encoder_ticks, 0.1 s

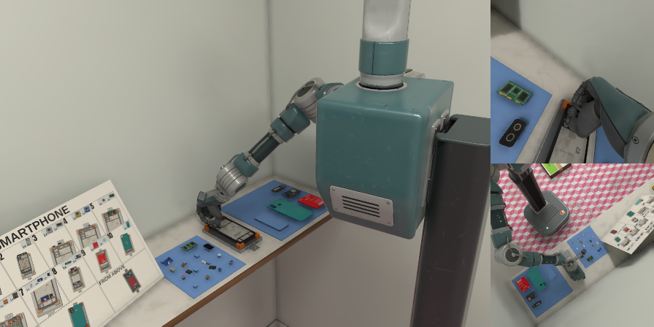R joints 74 35 -121 75 33 -39 95, 624 -197 869, 0 0 -100, 98 -18 0, 1, tips 17 36 103, 18 61 108, 6 43 74, -10 40 66, -22 39 59. Torso joints 861. Base. Camera -190 711 1630, 54 -74 -41, -82 -57 -5
2895,2445,676,2899,2426,1608,3130,1,17,36,103,18,61,108,6,43,74,-10,40,66,-22,39,59,861,0,0,2048

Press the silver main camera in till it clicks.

2917,2461,668,2946,2423,1582,3141,10,20,27,113,18,60,108,6,43,74,-10,40,66,-21,39,59,859,0,0,2048
